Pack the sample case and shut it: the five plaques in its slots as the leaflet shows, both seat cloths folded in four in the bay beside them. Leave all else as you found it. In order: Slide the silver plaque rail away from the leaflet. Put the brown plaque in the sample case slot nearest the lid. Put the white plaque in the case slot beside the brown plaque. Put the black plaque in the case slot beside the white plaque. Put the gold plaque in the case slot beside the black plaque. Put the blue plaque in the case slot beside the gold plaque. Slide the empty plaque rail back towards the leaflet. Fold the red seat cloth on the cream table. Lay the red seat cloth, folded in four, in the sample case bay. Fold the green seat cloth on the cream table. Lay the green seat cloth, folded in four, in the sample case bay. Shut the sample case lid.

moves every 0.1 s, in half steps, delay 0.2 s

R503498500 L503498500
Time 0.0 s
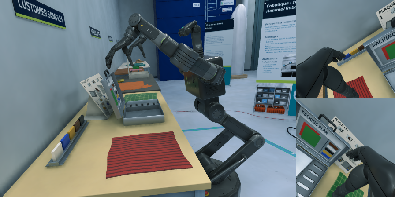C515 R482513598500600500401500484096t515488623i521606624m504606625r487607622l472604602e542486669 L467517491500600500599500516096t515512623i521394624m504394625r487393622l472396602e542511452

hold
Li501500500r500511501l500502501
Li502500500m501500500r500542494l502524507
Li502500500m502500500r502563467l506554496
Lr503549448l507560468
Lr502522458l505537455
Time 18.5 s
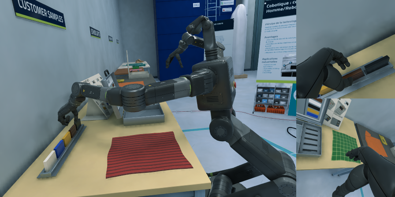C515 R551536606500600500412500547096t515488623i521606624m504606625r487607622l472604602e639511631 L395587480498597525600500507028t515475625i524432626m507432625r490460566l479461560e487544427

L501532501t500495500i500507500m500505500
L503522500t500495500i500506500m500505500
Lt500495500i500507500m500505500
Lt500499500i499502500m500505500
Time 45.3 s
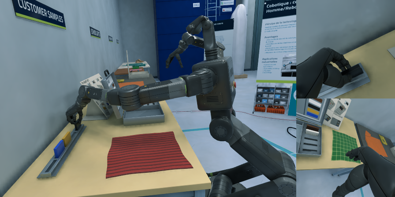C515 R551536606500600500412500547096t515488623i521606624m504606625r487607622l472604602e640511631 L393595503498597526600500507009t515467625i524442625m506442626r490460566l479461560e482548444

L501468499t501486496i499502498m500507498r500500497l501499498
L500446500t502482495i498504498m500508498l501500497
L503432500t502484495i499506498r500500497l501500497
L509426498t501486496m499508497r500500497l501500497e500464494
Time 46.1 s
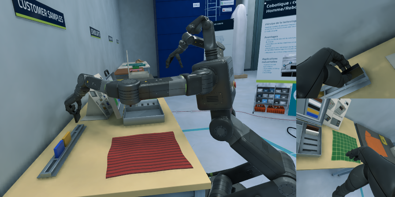C515 R551536606500600500412500547096t515488623i521606624m504606625r487607622l472604602e640510631 L395578503498597526600500507007t516465625i524442625m506443626r490460561l480461555e482541443

L597444461497502500500r500499498l500499498
L601446460497502500500e535480423
L604446460496500498500e538478428
L603448461r499499499l500499499
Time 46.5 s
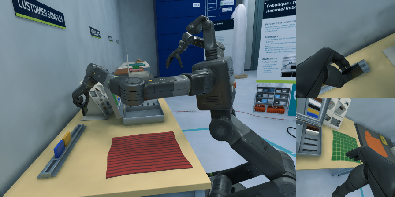C515 R551536606500600500412500547096t515488623i521606624m504606625r487607622l472604602e640510631 L411567496497597524600501507007t516465625i524442625m506443626r491459558l479460553e487538428

L604448463497500497500
L605448470497502497500
L607450479496502498500t500486495r500499499l500499499
L611458494496500498500
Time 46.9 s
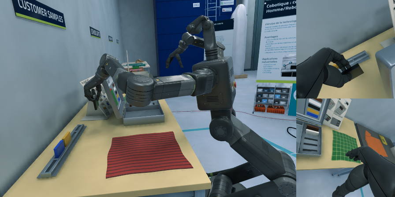C515 R551536606500600500412500547096t515488623i521606624m504606625r487607622l472604602e640510631 L431557488498597522600501507007t516465625i524442625m506443626r490458557l478459552e494535415

L611464516496500498500
L605476542496500498500e489478518
L596488567493502498500e473472538
L580502586e460468563
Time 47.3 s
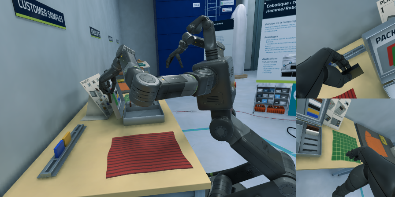C515 R551536606500600500412500547096t515488623i521606624m504606625r487607622l472604602e640510631 L452549488498598520600501507007t515465624i524442625m506443626r490458556l478458551e498533409

L567512598494502497500e450474588
L554520605496500498500e448482601
L545524610496500498500e452480611
L537528610e465468607
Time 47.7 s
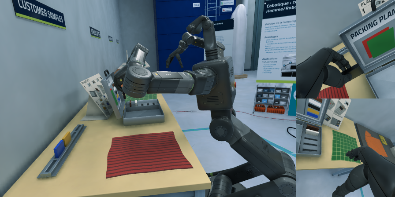C515 R551536606500600500412500547096t515488623i521606624m504606625r487607622l472604602e640510631 L467550504498599516600500507007t515465624i524442625m506443626r490458556l478458551e492527420

L530530611497500500500e473466608
L524530610m499509495r500499500e484460611
L521532610497500500500e490472617
L520532609e494488616
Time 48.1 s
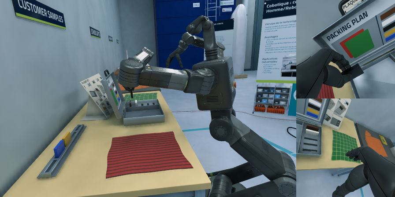C515 R551536606500600500412500547096t515488623i521606624m504606625r487607622l472604602e639510631 L474556526499599514600500507007t515465624i524442625m506443626r490458556l478458551e484522442

L520534609499500499500e498504617
L518536610499500499500e505508616
L517534609499502501500
L519536607499502501500
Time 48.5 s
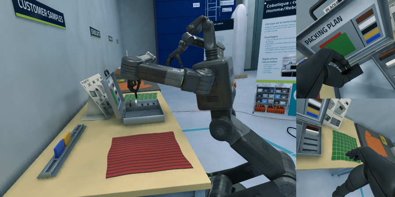C515 R551536606500600500412500547096t515488623i521606624m504606625r487607622l472604602e640510631 L478563548499599512600500507007t515465624i524442625m506444625r490457556l478458551e483519465

L519534607499500501500
L519532607
L519532607499500501500e544518608
L516528593e542522589
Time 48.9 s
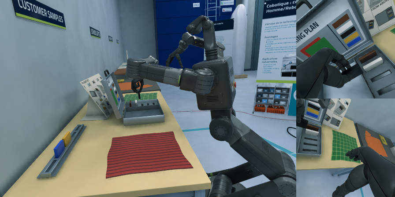C515 R551536606500600500412500547096t515488623i521606624m504606625r487607622l472604602e640510631 L482570570499600510600500507007t515465624i524442625m506444625r490457556l478458551e487522487

L512520570500500500500e536526570
L508512541
L503504516500500500500
hold
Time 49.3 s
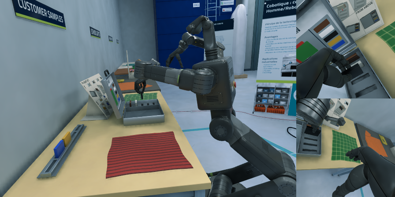C515 R551536606500600500412500547096t515488623i521606624m504606625r487607622l472604602e639510631 L485576587499600508600500507007t515465624i524442625m506444625r490457556l478458551e495527505

hold
hold
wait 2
L499496496
Lt499487495
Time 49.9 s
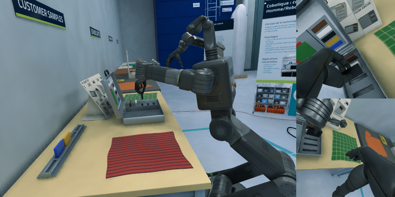C515 R551536606500600500412500547096t515488623i521606624m504606625r487607622l472604602e639510631 L485577589499600508600500507007t515465624i524442625m506444625r490457556l478458551e496528508

L500498494
L502498496
hold
hold
